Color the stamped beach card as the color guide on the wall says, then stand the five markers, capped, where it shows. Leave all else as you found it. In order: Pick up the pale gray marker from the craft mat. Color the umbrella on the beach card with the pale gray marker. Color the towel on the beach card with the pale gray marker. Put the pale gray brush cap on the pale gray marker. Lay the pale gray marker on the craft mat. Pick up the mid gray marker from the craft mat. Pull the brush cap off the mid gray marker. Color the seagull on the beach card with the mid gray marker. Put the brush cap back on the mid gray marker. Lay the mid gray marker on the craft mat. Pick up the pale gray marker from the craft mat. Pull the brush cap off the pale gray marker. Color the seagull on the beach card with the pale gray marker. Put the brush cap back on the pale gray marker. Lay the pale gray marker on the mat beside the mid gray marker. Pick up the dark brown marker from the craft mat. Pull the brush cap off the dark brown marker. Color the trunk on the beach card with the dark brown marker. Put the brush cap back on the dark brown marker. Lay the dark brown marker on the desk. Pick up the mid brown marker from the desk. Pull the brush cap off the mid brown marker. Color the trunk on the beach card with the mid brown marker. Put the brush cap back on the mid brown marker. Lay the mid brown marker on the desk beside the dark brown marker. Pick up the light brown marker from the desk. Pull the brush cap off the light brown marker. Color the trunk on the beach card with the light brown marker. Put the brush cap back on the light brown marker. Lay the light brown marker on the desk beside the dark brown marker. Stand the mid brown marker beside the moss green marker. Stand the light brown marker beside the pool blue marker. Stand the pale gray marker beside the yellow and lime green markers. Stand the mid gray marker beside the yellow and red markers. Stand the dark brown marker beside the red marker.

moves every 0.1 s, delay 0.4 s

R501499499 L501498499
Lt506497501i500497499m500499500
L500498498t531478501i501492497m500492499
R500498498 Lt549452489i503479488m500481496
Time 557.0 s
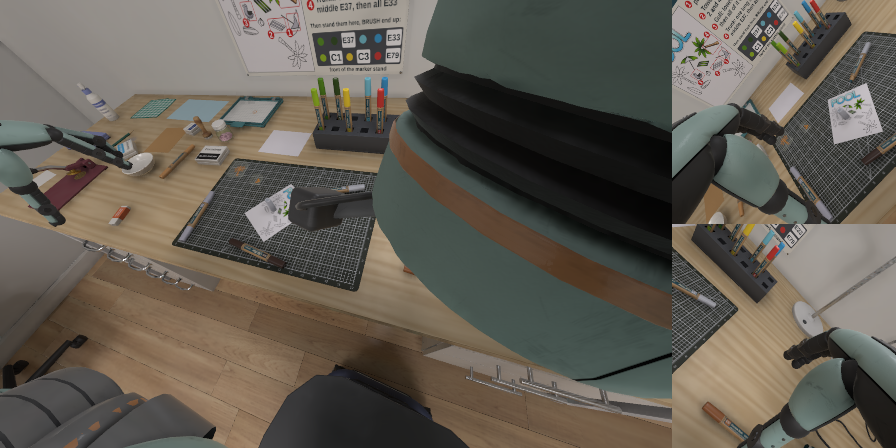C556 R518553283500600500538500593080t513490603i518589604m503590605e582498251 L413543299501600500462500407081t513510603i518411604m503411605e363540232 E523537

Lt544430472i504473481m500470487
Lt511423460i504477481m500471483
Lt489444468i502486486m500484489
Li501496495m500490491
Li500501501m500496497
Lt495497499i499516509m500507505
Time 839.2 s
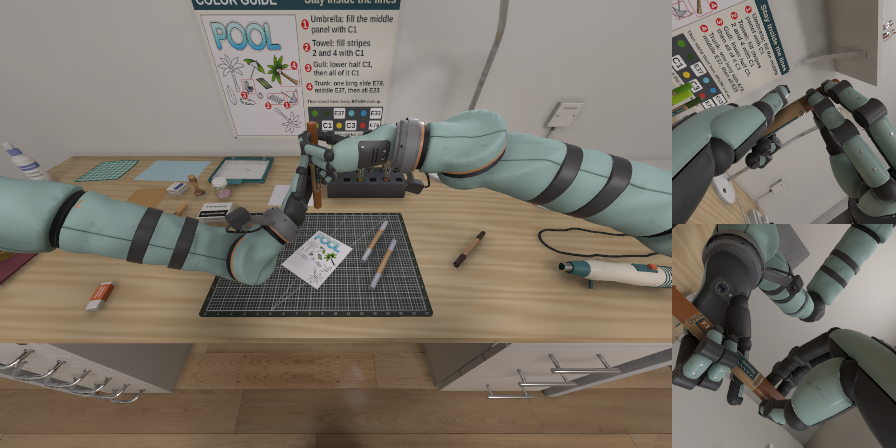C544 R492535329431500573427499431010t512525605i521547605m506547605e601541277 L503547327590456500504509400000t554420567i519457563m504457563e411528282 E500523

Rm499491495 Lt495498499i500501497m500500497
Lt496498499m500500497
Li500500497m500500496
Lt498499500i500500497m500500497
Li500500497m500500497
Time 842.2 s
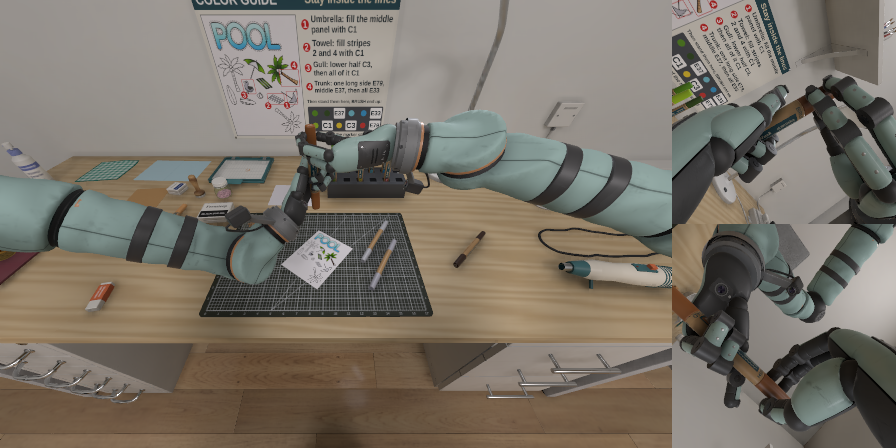C544 R492535329431500573427499431015t513525604i522553606m506552607e601541277 L503547327590457500504509400000t553419566i520462549m504463546e411528282 E500523

Rt500499500i499503500m499503499
R502499496i499499501m500499501 Li500498498m500497498
R505499493
R510497488498500499500i500498500
R514495483494501499500m500499500
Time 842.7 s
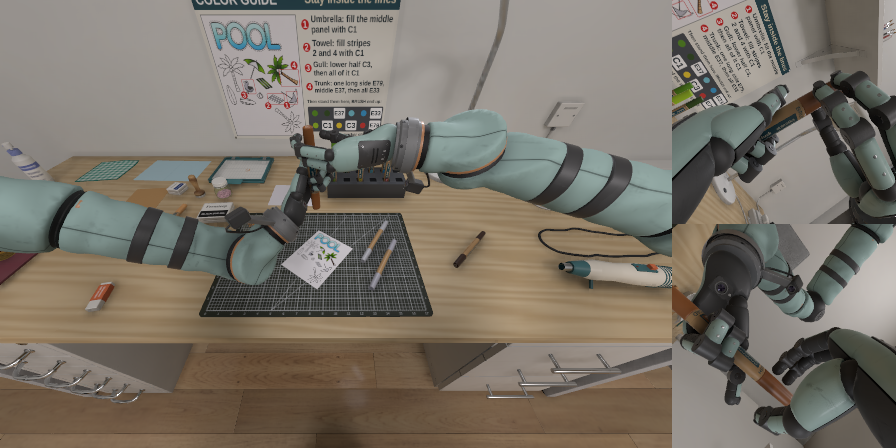C544 R492535329431500573427499431034t513517604i520564605m505564604e601541277 L503547327590456500504509400000t554419566i519462549m504463546e411528282 E500523

R511491485487503499500
R502485494478505498500
R495482500472506497500
R493481502470507497500 L499498499500502500500
R494482503469508499500 L500498498500504500500
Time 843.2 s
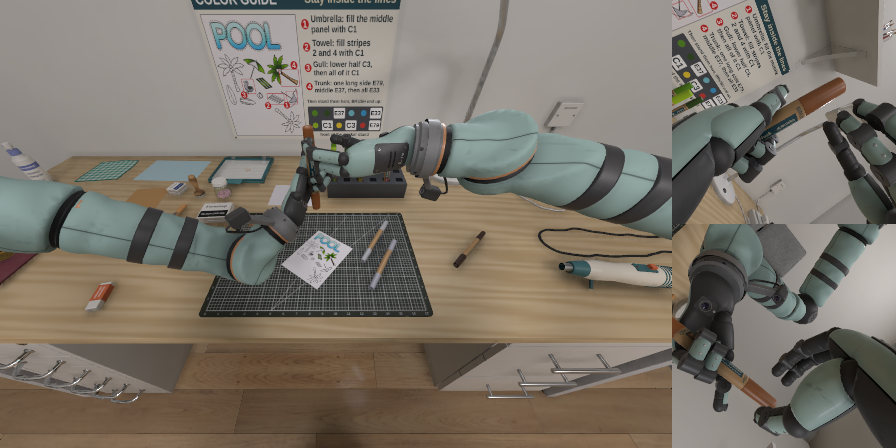C544 R497534324433506574426495433032t513517604i520561605m505562605e606538273 L503547327590456500504509400000t554419566i519462549m505463546e411528282 E500523

R495484503469509500500 L500498497500505500500
R496485503469510502500
R496486503470511503500 L500498499500501500500
R496488503471511504500
R497490503471511505500
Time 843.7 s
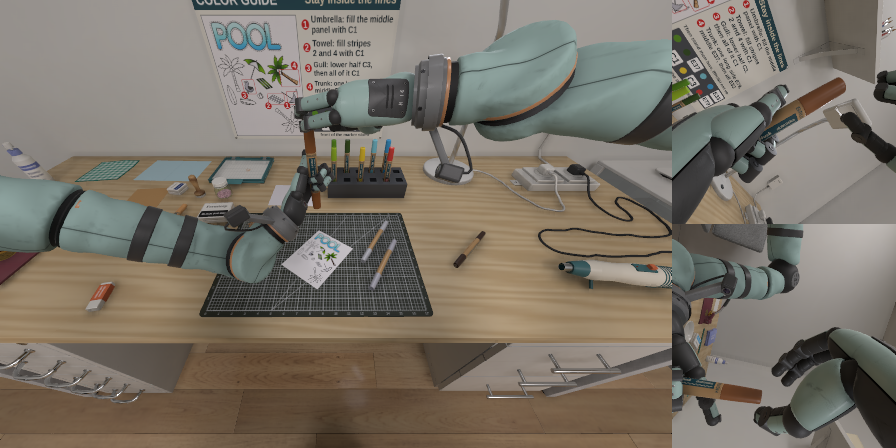C544 R495527324442547567418465454031t513517604i520561605m505562605e601514268 L503547327590456496500509400000t554419566i519462549m505463546e411528282 E500523

R498492503471512507500
R499494504472513508500
R500495504473513509500
R500497503473512510500
R501500504473512512500
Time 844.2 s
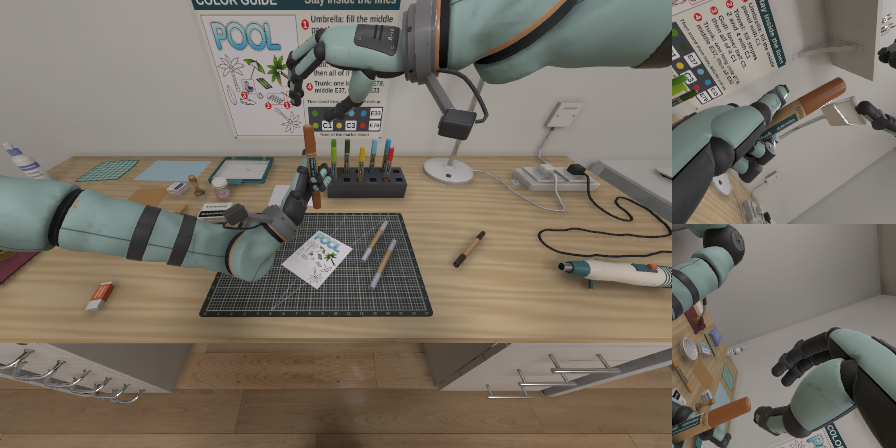C544 R493522326449575541417444499031t513517604i520561605m505562605e592498263 L503547327590456494498509400000t554419566i519462549m505463546e411528282 E500523

R502502504473512513500
R503504504474511514500
R504505503474509515500
R505507503474508517500
R505509503475508518500
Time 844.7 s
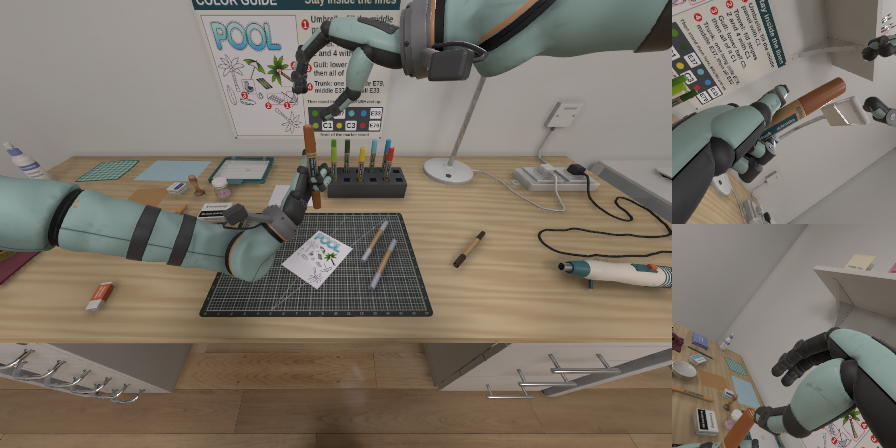C544 R493521328439579512435442549031t513517604i520561605m505562605e587493261 L503547327590456495498509400000t554419566i519462549m505463546e411528282 E500523

R506510503475507518500
R506511503475505519500
R506514503475503519500e515536516
R507516503476501520500e514540516
R506515502478500520500
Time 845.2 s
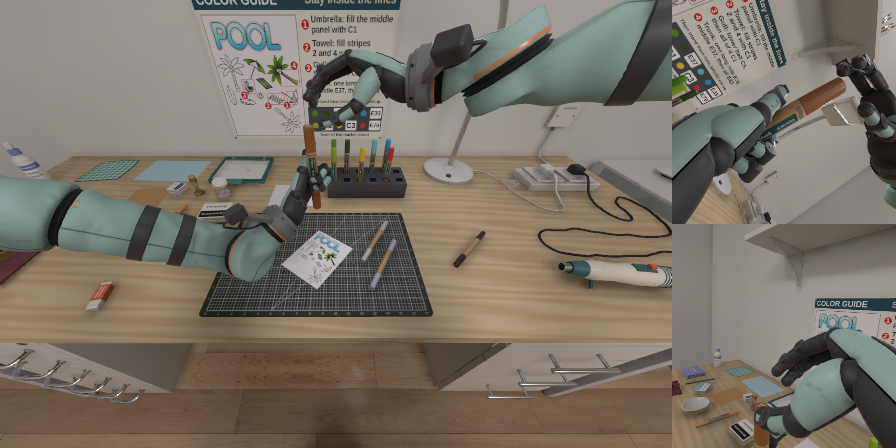C544 R495525330418556489462460583031t513517604i520561605m505562605e591499264 L503547327590456495498509400000t554419566i519462549m505463546e410528282 E500523

R505513501481500517500
R499509499486500513500
R489505496491500508500
R483502494495500504500
R484500495
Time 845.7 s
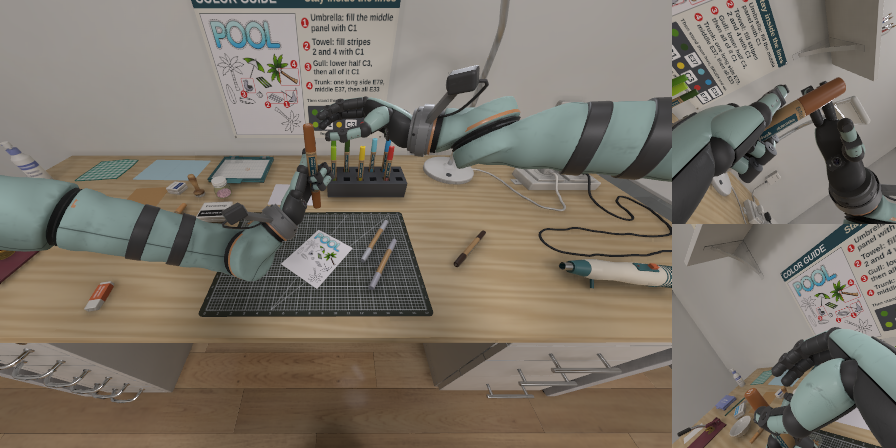C544 R498532331404514476475491596031t513517604i520561605m505562605e599517271 L503546327590456495498509400000t554419566i519462549m505463546e410528282 E500523

R490499496
R496499497
hold
hold
hold
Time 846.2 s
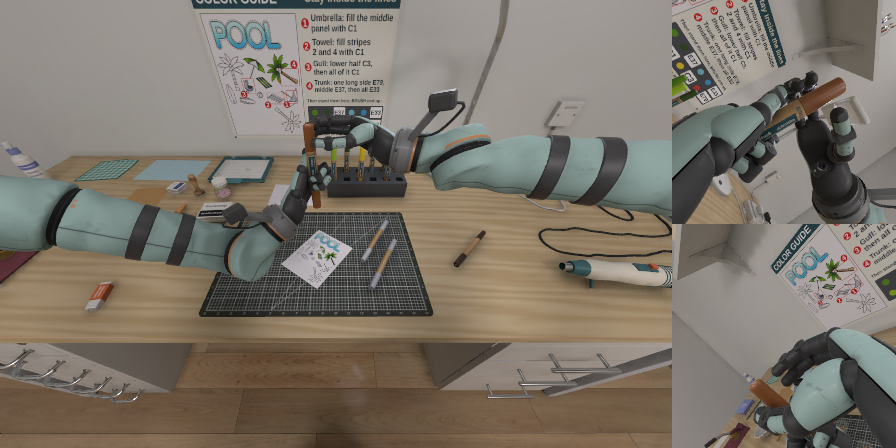C544 R492534330403500475475501597031t513517604i520561605m505562605e600528275 L503546327590456495498509400000t554419566i519462549m505463546e410528282 E500523

R499498498
R498497497t500502500i500498500m500497500
R498497497t500504500i500495500m500495500
Rm500495500
Rt500504500i500495500m500495500
Rt500503500i500495500m500495500
Rt500503500i500495500m500495500
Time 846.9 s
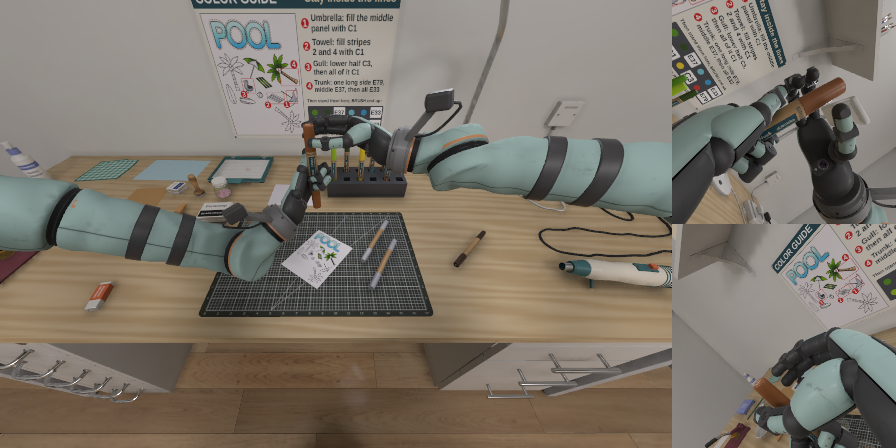C544 R491534330403500475475500597031t513518604i520561605m505561605e599529276 L503546327590456495498509400000t554419566i519462549m505463546e410528282 E500523

Rt500503500i500495500m500495500
Rt500504500i500495500m500495500
Ri500495500m500495500
Rt499504500i500495500m500494500
Rt499500500i500495500m500499500
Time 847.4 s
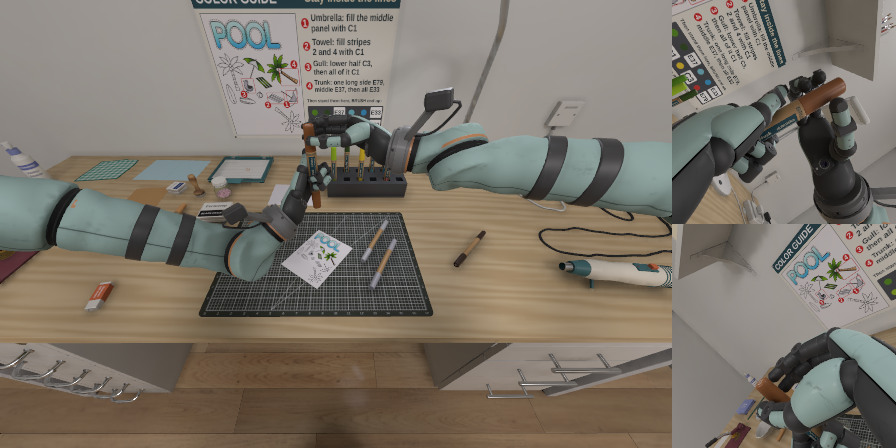C544 R491534330403500475475500597018t513523604i520553605m505553605e599529276 L503546327590456495498509400000t554419566i519462549m505463546e410528282 E500523

Rt500505499i499497499m500497498
Rt502517494i498493496m499492495 Li500498498m500498498
Rt503527488i497489494m499487492 Lm500497498
Rt504529486i497486493m499486492
R500496498i497486494
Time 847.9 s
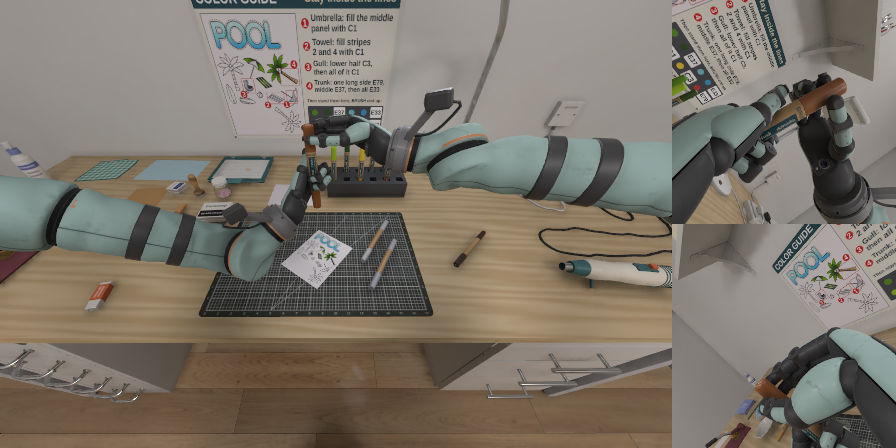C544 R491534330403500475475500597010t513525605i520548606m505548606e599529276 L503546327590456495498509400000t554419566i519462549m505463546e410528282 E500523

R500494498
R500493498 Lm500498498
R499492498t504527487 Lm500497498
R499491498
R500491497 L499501499500500499500
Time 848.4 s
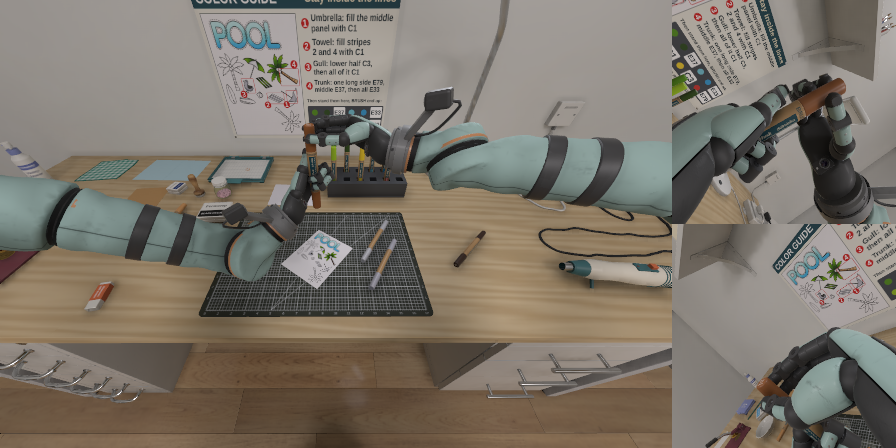C544 R491533330403500475475500597006t513528604i520547605m504547605e599528276 L503546327590456495498509400000t554419566i519462549m505463546e410528282 E500523

Li500496497m499495498
R499498498 Li500497498
Lm500496498
hold
hold
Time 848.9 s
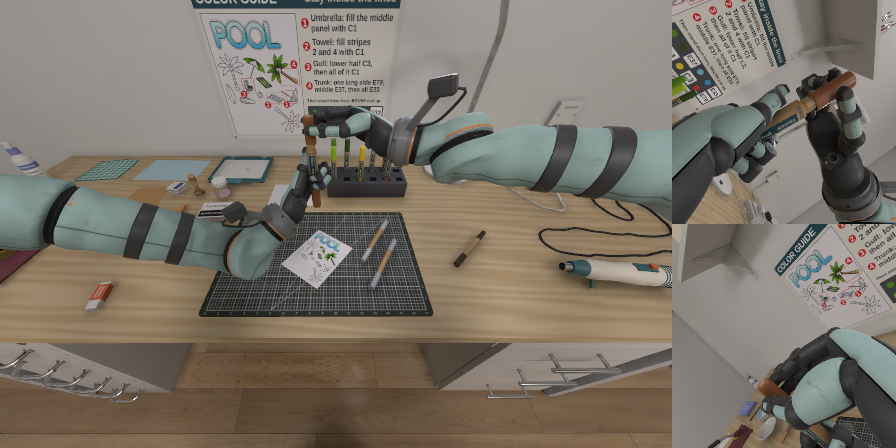C544 R491530329403500475475500597006t512528604i519547605m504547605e599525275 L503546327590457494498509400000t554419566i520462548m505464545e410527282 E500523

hold
hold
R500500498
hold
hold
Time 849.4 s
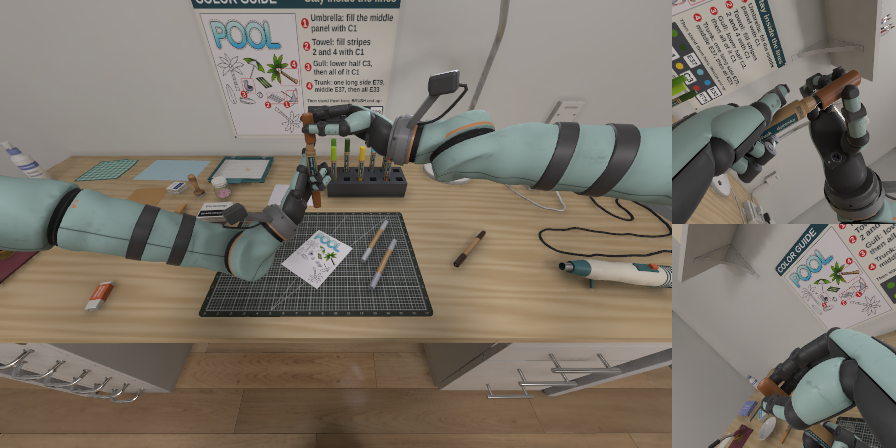C544 R491530329403500475475500597006t513528604i519547605m504547605e599525275 L503546327589456494498509400000t554419566i520462548m505463545e410528282 E500523

hold
R499495498t502523490i499488494m500488494
R499491498t502520492i499489495m501490495
R499486498t501517493i499491496m501491496 L500498498
R499482497t501516495m501492497
R499484497t501515495i498492497
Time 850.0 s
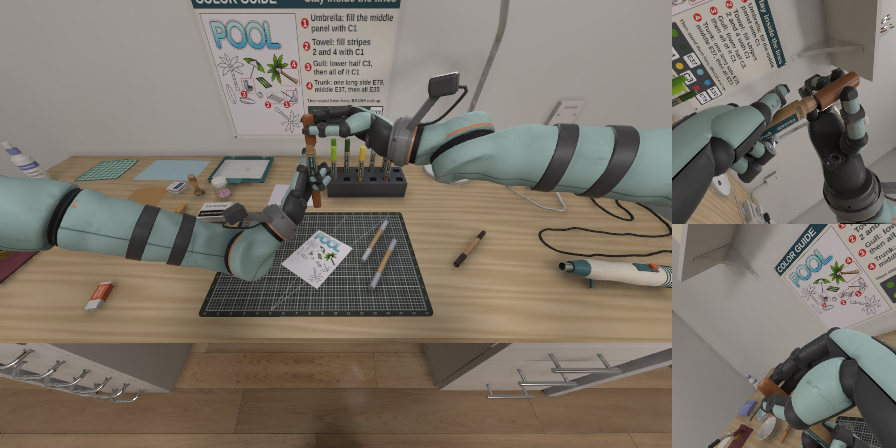C544 R491530329403500475475500597006t513528604i519547605m504547605e599525275 L503546327589456494498509400000t554419566i520462548m505463545e410528282 E500523

R500489498t501514495i498493497m500492496
R500494499i498493498m500493497
Rt501513496
Ri499493498
hold
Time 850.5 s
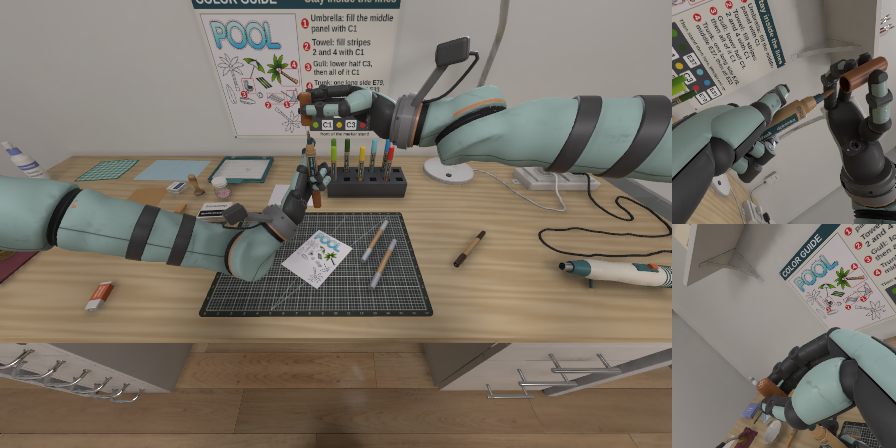C544 R491523329403500475475500597007t512527604i520547605m505547606e598519274 L503546327589456494498509400000t554419566i520462548m505463545e410528282 E500523

R500498498m500494497 L500499499
R502497498501500499500i499494498 L500504499
R505499498503500497500 L500509499499500499500
R512510498506500493500 L500512502494500495500
R519522497509501488500 L500514504489501491500
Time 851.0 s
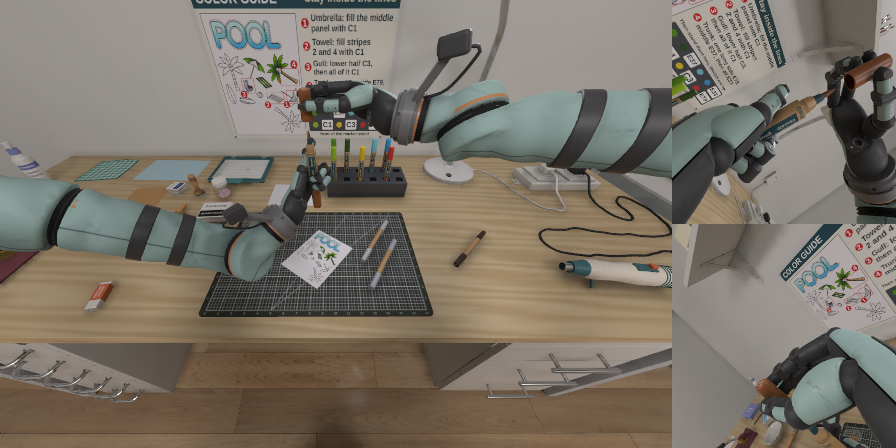C544 R491522329403500475475500597007t512527604i520547605m505547606e597518273 L503546327589456494498509400000t554419566i520462548m505463545e410528282 E500523

R526533496513501483500 L500510506484501488500e504517505
R529540495516500479500 L499504507479501484500e502514503
R530545495516500476500 L499502507476501482500i500498498m500498499e501515502
R529548495516501474500 L499502508475501481500m500497499e501515502
R527549495516500472500 L498503508475501481500i500497498e501514502
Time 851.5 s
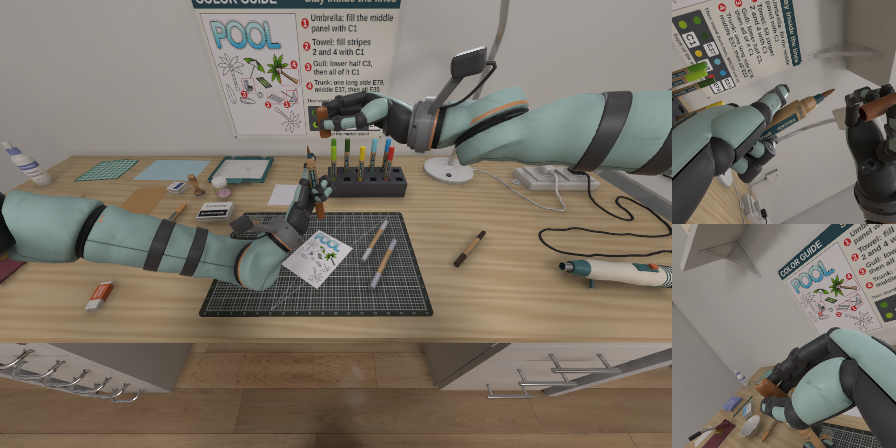C544 R498530328404517477476493597007t512527604i520547605m506548606e600515269 L503553328585447500498497400000t554419566i520462548m505463545e411534284 E500523

R524550496515500472500 L499504506475501481500e499512501
R521549496515500471500t502513496 L499503505475501481500i500496498m500495498e501511501
R518549495514499471500 L499503505476500481500e501509501
R515548495513498471500 L499504505476500481500i500497498m500497498e501508501
R513545495512498473500 L499504505475501481500e500506500
